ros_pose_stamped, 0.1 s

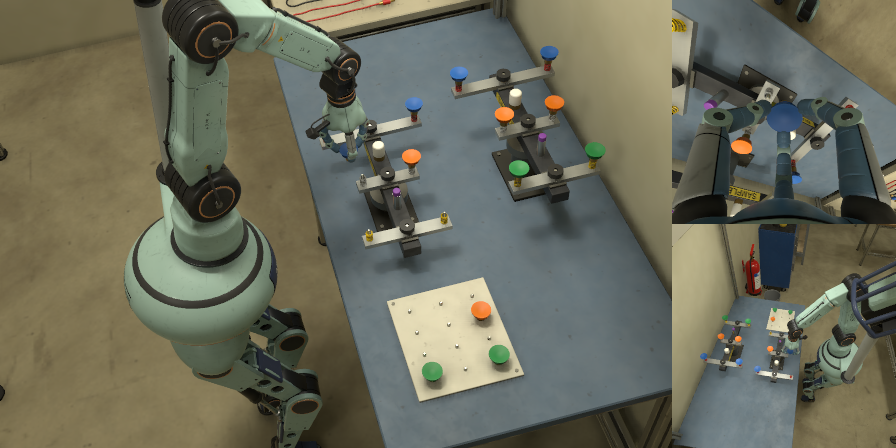R 296 110 200, 1 -1 -100, 0 100 -1, 36, tips 0 -25 146, 23 13 146, -23 13 146. Base. Camera 95 -1209 1597, 7 62 -78, 97 -23 -9
pose: {position: {x: 0.2959, y: 0.1097, z: 0.2000}, orientation: {x: -0.001, y: 1.000, z: -0.007, w: 0.004}}
gripper: {position: 0.0356}
thumb: {thumb_x: 0.0000, thumb_y: -0.0248, thumb_z: 0.1464}
index: {index_x: 0.0227, index_y: 0.0129, index_z: 0.1464}
middle: {middle_x: -0.0231, middle_y: 0.0130, middle_z: 0.1464}
base: {forward: 0.0000, left: 0.0000, turn_left: 0.000}

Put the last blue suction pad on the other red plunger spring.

pose: {position: {x: 0.2816, y: 0.1760, z: 0.1990}, orientation: {x: -0.062, y: 0.998, z: 0.001, w: 0.001}}
gripper: {position: 0.0207}
thumb: {thumb_x: 0.0000, thumb_y: -0.0129, thumb_z: 0.1419}
index: {index_x: 0.0067, index_y: 0.0041, index_z: 0.1391}
middle: {middle_x: -0.0077, middle_y: 0.0045, middle_z: 0.1393}
base: {forward: 0.0000, left: -0.0002, turn_left: 0.000}
